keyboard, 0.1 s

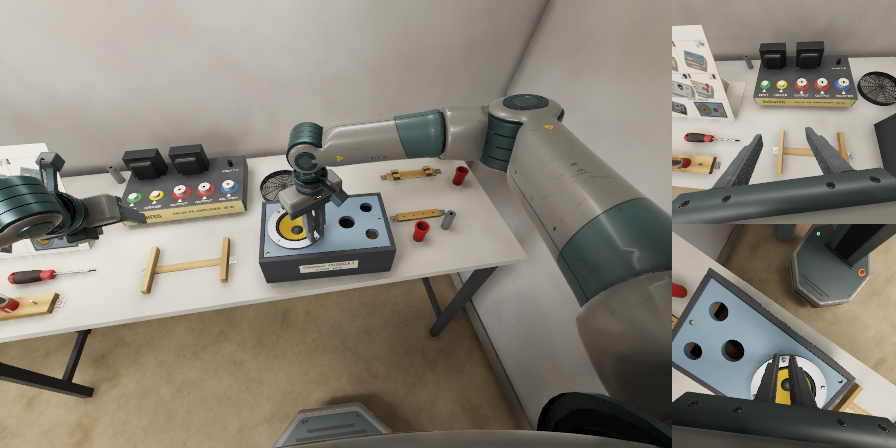R -51 588 432, 0 100 0, -82 0 -57, 16. L -480 513 403, -20 82 54, 94 0 35, 78. Base. Camera 724, 0 79 62, 100 0 0

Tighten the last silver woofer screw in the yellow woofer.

R> q2
